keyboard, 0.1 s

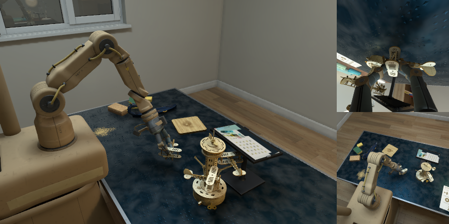R -10 553 782, 45 84 -31, 17 25 95, 13, tips 0 -17 122, 10 4 123, -10 17 124. Camera 1399, -1 46 89, 100 1 0

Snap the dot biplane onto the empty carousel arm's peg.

> d3 r13 s13 i1 e6 l1 x13
